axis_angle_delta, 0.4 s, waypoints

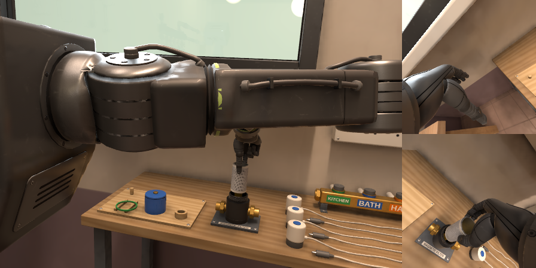R 504 -335 149, 0 0 -100, 99 -10 0, 36, tips 12 13 104, 20 61 105, 5 61 105, -9 35 47, -18 35 43. L 544 163 259, 0 0 -100, -100 0 0, 81, tips 13 10 103, 18 -89 104, 3 -90 105, -11 -90 102, -24 -88 86. Base. Camera -262 -338 387, 97 14 -20, 15 -99 5

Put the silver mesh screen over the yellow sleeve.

right position: -0.1 0.0 -2.2; rotation: -0.28 -0.96 0.03 0.1; gripper: 2.1; thumb: 0.0 1.0 -0.1; index: -0.1 -0.4 0.0; middle: 0.0 -0.4 -0.1; ring: 0.0 0.0 0.0; little: 0.0 0.0 0.0
left position: 0.0 0.0 0.0
base: 0.0 0.0 0.0
